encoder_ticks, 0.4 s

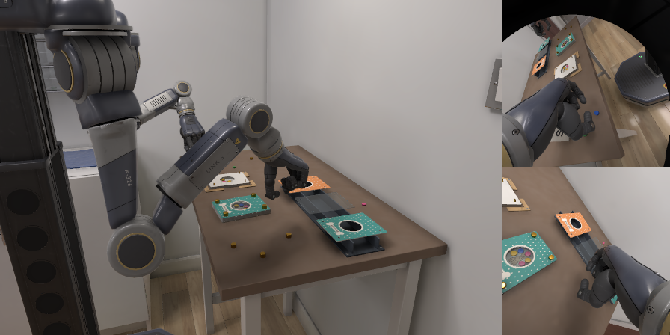R joints 57 18 -59 119 28 -91 -12, 427 -165 79, 0 0 -100, 88 47 0, 9, tips 17 30 106, 18 64 108, 7 43 74, -10 40 66, -21 39 60. L joints 107 36 -71 99 75 -115 -92, 272 369 34, 0 0 -100, -16 99 0, 9, tips 18 -30 106, 18 -64 108, 6 -44 73, -10 -40 66, -21 -39 59. Torso joints 607. Base. Camera 166 -839 416, 25 90 -34, 96 -27 -1
2692,2258,1377,3407,2372,1012,1917,9,17,30,106,18,64,108,7,43,74,-10,40,66,-21,39,60,3261,2456,1242,3179,2902,735,1000,9,18,-30,106,18,-64,108,6,-44,73,-10,-40,66,-21,-39,59,607,0,0,2048

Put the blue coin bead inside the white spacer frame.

2692,2258,1376,3406,2371,1013,1917,8,17,30,106,18,63,108,7,44,74,-10,40,66,-21,39,59,3265,2452,1231,3157,2888,743,968,9,18,-30,107,17,-64,108,6,-44,74,-10,-41,66,-21,-39,59,607,0,0,2048
